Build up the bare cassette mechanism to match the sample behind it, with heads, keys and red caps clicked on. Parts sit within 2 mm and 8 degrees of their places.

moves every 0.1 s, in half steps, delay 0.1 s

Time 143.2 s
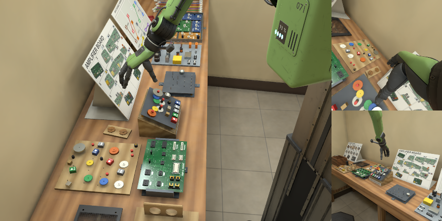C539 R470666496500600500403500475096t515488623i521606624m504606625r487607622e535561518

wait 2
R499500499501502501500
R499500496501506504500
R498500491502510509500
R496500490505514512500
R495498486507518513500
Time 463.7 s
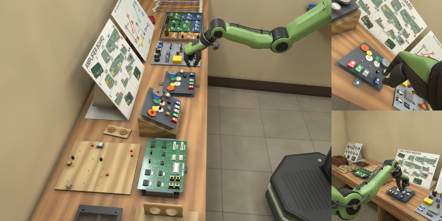C539 R525694576502599514401500515011t514528625i515565627m506544574r490541566e620664568

R500398500498506499500
R500394503494510501500
R499396504492516501500
R501408506488522503500
R501420506483528505500
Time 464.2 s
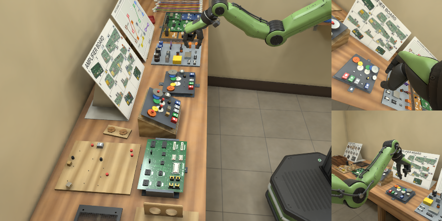C539 R525669576502600508403500526017t515525625i515569625m506544574r490541566e612656569

R502442504482530506500
R502462504482530506500
R503480505482528506500
R502490507484526507500
R502502504487522507500
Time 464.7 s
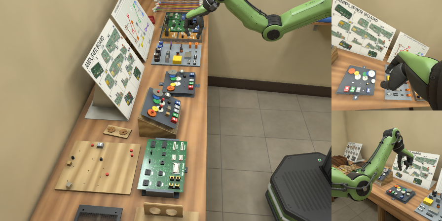C539 R526659577496600493412500547017t515525625i515569625m506544574r490541566e610652571

R503510503491516505500
R502508501495508503500
R500504500
hold
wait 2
B501500501
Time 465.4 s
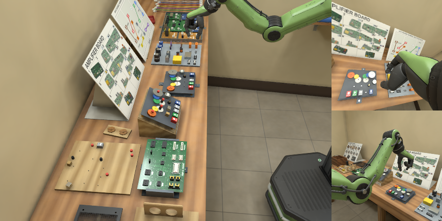C539 R526660577492599488417500556017t515525625i515569625m506544574r490541566e612654572

B506500506
B516500516
B528501529
R493504496 B539502542
B549502551
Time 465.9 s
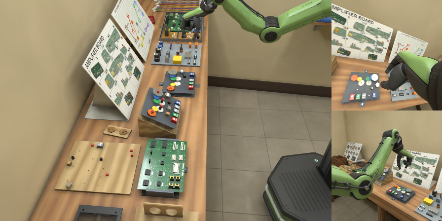C539 R519660571492599488415500553017t515525625i515569625m506544574r490541566e604654568

R496502496 B558503557
B564504564
R497502497 B568505569
B569505569
B570505568
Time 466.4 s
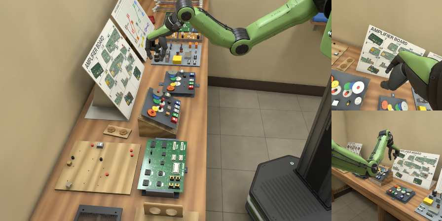C539 R481661525495599486406500534017t515525625i515569625m506544574r490541566e566654541

B567505565
B563504560
B556504553
B547503544
R505496502 B537502535
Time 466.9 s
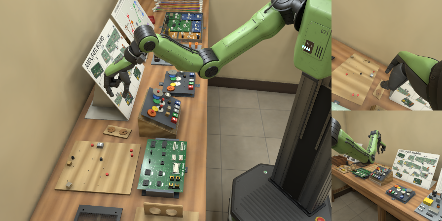C539 R449661462499599486400500510017t515525625i515569625m506544574r490541566e526654496

B526501523
B515501513
R502496506
hold
hold
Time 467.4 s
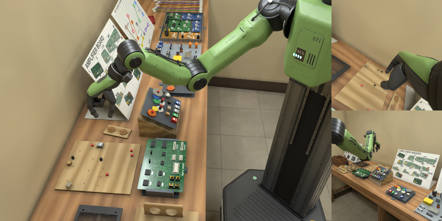C539 R443661446500599486400500504017t515525625i515569625m506544574r490541566e519654487

R502500499
hold
hold
hold
hold
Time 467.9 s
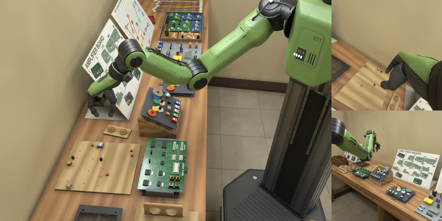C539 R443661446499599486400500504017t515525625i515569625m506544574r490541566e520654487

R490496514500506500500
R479494529500512500500
R468502546500516500500
R464520553500518500500
R466548553500518500500
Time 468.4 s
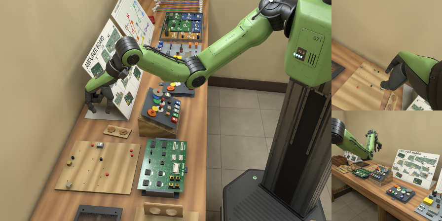C539 R439661453498599486401500512017t515525625i515569625m506544574r490541566e517652491

R471572544500514500500
R478588533500510500500
R483592525500506500500
R490594519
R493590515
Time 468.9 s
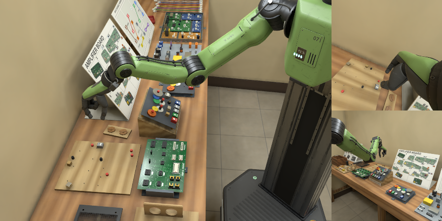C539 R432681462498599486402501522017t515525625i515569625m506544574r490541566e520658497

R493578511
R496564506
R498548505
R499532503
R501514502
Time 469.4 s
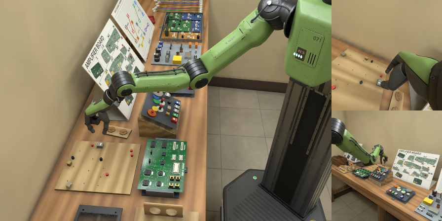C539 R431698464497599486402500522017t515525625i515569625m506544574r490541566e523661498

R500506500
R500500500
hold
R501500502
R501504508498504501500
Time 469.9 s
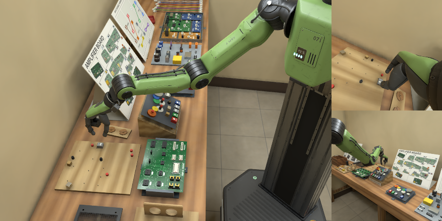C539 R431699464497599486402500522017t515525625i515569625m506544574r490541566e523661498

R501510515496508501500
R499530515494508502500
R500548511
R500550506
R501538504
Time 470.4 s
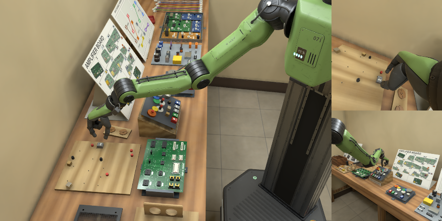C539 R431706467496599483404500526017t515525625i515569625m506544574r490541566e524663500

R501520502
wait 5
R500498500
hold
hold
hold
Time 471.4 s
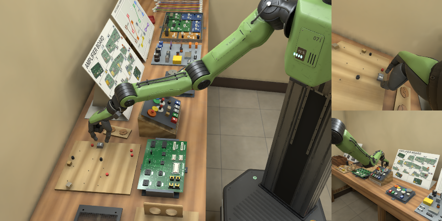C539 R431710467496598483403500526017t515525625i515569625m506544574r490541566e525663500

R493510486512480498500
R487518475520462497500
R490518478516470498500
R497512492508488499500t500506500i500495500
hold
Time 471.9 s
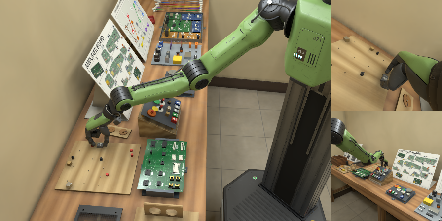C539 R429713464500600493400500508015t515526625i515568626m506544574r490541566e522660495

R500500500500500500500t500503500i500498500
Rt500504499i500498499m500500499r500500499
Rt500502500i500498500m500500501r500499500
hold
Rt501503499i501497499m500500499r500500499
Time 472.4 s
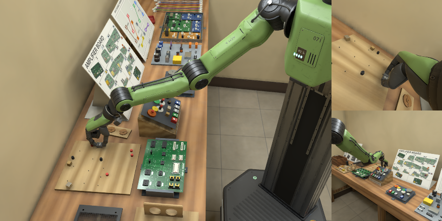C539 R429713464500600493400500508010t515529625i515565626m507544574r490540566e522659495

R500494500t501505499i501496499m500500497r500501498
R499488498
R497482491500498500500
R495482481500496500500t500504499m500500499r500500499
R493490469500492500500
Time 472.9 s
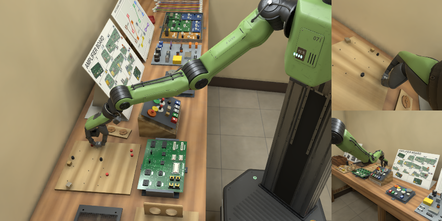C539 R429710463500600493400500507009t515531625i516564625m507544572r490541564e522659495

R491500463500488500500
R491508469500490500500t500503499
R495512481500492500500
R499514492t500504499
R499512498i500496499
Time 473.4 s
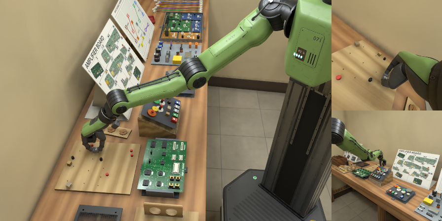C539 R427712456500600493400500499009t515530624i516564625m507544571r490541563e519654489

R500510500m500500499
R500506500498502501500t501504499r500500499
R501504502488516502500
R502504506475534502500
R503504508462546505500
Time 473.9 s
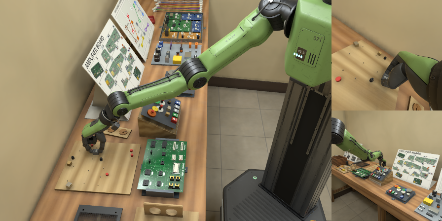C539 R427713456499599488400499506009t515530624i515564625m507544570r490541562e519654489

R505504509455550510500
R505504509453544512500
R506504506459534515500t500503500i500497500
R503504503474520509500t500501500i500499500
Rt500499500i500501500
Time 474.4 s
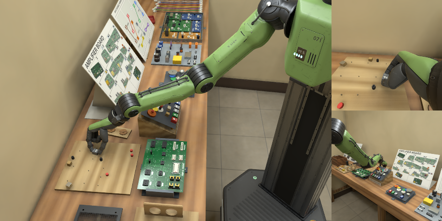C539 R427714457480588456409500542009t515530625i515564626m507544570r490541562e527665497

Rt500498500i500502500
R500500500t500497500i500504500
Rt500496500i500504500
Rt500496500
Rm500500501
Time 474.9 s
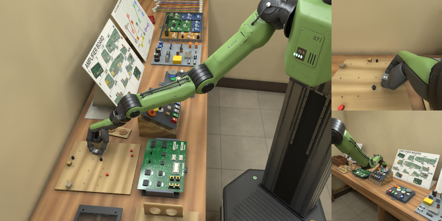C539 R427714457479587455410500543015t515526625i515569626m507544570r490541562e528666498

Rm500500502r500500502
Rr500500503
Rm500500502
hold
R499496498m499500502
R499488498504498499500r500500501
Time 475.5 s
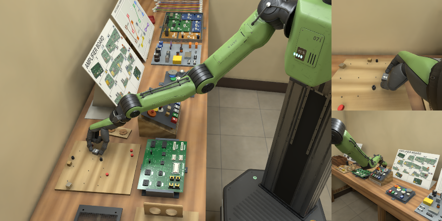C539 R427714457479587455410500543017t515525625i515569626m507544573r490541565e528666498

R499480498511494496500t500502500i500498500
R496482495530478489500t500504499i500496499m500500499r500500499
R495488493548458485500t500501500i500498500m500500501r500499500
R496490489561434487500t500501500m500500501
R499492490568418493500m500500501r500500501
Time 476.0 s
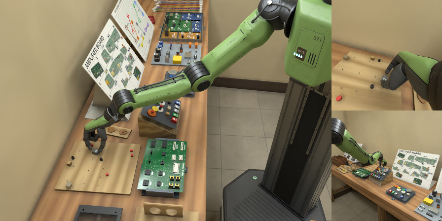C539 R427710456495598480401499517014t515527624i515567626m506543574r490540566e522658492

R502492489568408501500
R505496490566406512500
R507500491562406524500
R511506494559410534500
R513506495553420541500
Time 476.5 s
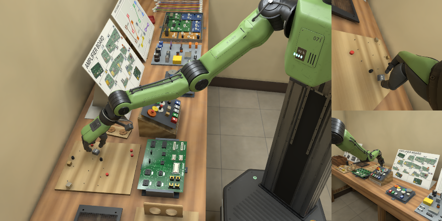C539 R427710456476592530420499439013t515527624i515568626m506543574r490540566e523659489

R512506498542436540500
R508504497524464525500
R502502499
R499498498501498502500
R500500500
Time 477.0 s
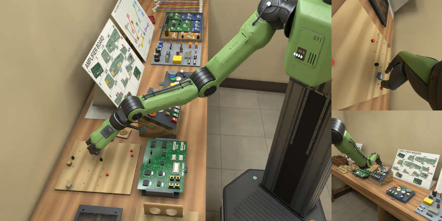C539 R428710456450579536442500418013t515527624i515567626m506543574r490540566e529666493

hold
hold
hold
R497512499
R497522497500498500500
R498520494
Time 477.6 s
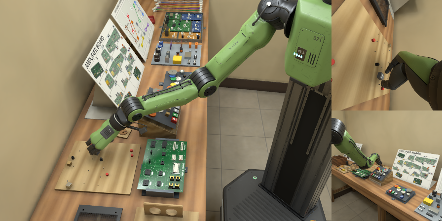C539 R428712456450579535442500418013t515527624i515567626m506543574r490540566e529666492

R499512496t500505500i500495500
Ri500494500
Rt500502499i500497499
Rt500504499i500496499m500500498r500500498
R500500500t500502499i500496499m500500499r500500499
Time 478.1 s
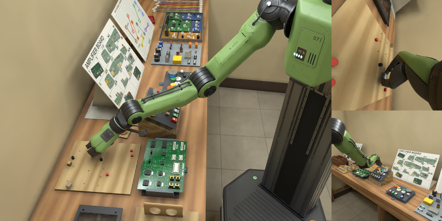C539 R427713455449579535443500418007t515531624i516563625m506544574r490541566e529666492

Rt500503500m500500498r500500499
R500500500499502498500m500500498r500500499
R496498501491516486500r500500498
R494496500480532475500m500500498
R492496501470548468500
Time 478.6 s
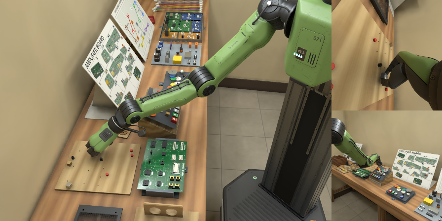C539 R427714455457583535437500422007t515531624i515562625m506544572r490541564e527665491

R492496503463558469500
R491496505459562470500
R494498506459564474500
R494498508457566481500
R496500508455568488500
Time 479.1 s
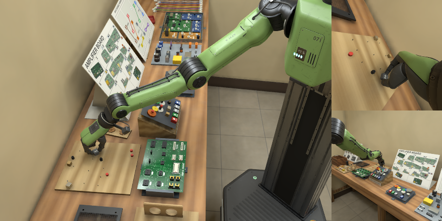C539 R427713456496599512405500470007t515531624i515561625m506544571r490540563e518651486

R499500509455568493500
R501502508453566498500
R503504509451564505500
R506504511448560510500
R505504509450550514500
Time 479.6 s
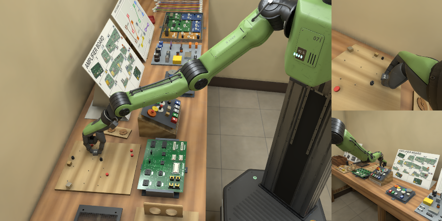C539 R427714456494597476402499522007t515531624i515561625m506544571r490540563e521657491

R506504506457536516500
R503502503474520509500t500501500i500499500
R501500502489508504500t500499500i500501500
R499500498t500498500i500502500
Rt500496500i500504500
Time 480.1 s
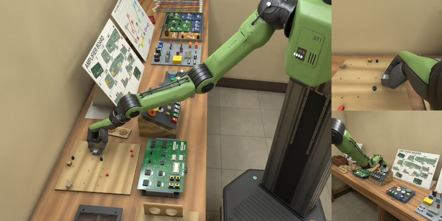C539 R427714457478587455410500543008t515530625i515562625m506544571r490540563e528666498

Rt500496500i499504500
Rt500496500
R500500500i500502500
hold
Ri500501500m500500501
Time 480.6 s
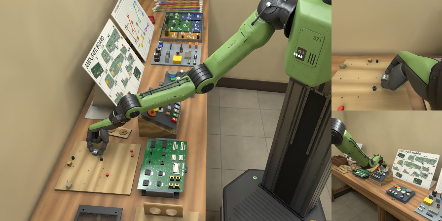C539 R427714456479587455410500543014t515526624i515566625m506544570r490540563e528666498

hold
hold
R500496500
R500488500504498499500
R499480498511494496500t500499500i500502500m500500501r500500501
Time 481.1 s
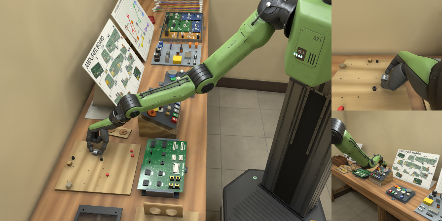C539 R427713457479587456410500543015t515526624i515567625m506544571r490540563e528666498

R495480493530478489500m500500502r500500502
R495488491548458485500
R494490489561436487500m500500502r500500502
R499492490568418493500
R502492489569408503500
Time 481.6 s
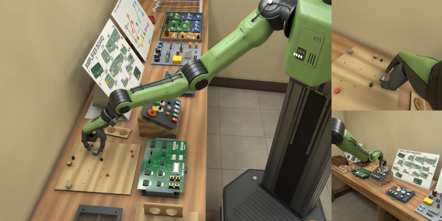C539 R426710456497599486400499509016t515525624i515569625m506544574r490540565e521658492

R507498491566404512500
R508502493564406524500
R511504494561410533500
R511504494550422539500
R511506496540438539500
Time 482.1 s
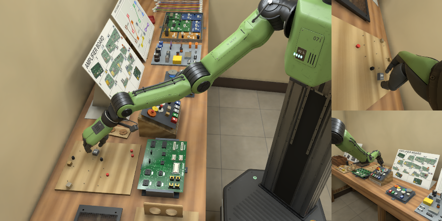C539 R427710456470590532425499433016t515525624i515569626m506544574r490540566e523658489

R508504497524464525500
R502502499510486511500
hold
hold
hold
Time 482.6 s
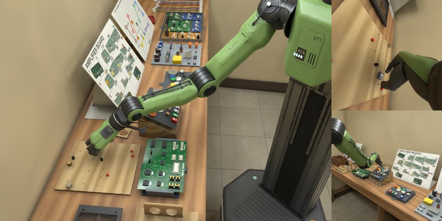C539 R427710456450579536442500418016t515525624i515569626m506544574r490540566e529666493

hold
R501510497499500498500
R500520494
R500520494497500499500
R499512496t501505500i500496500
Ri500495500
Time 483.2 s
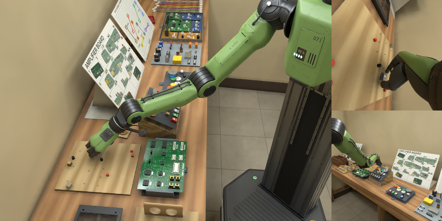C539 R427713455450580535442500419015t515526624i515568626m506544574r490540566e528665491

R500502500t500505500i500495500
Rt500503499i500497499m500500499
R500500500499502498500i500497499m500500498r500500498
R498498501492514488500t500503499i500496499m500500497
R494496502481530477500r500500497
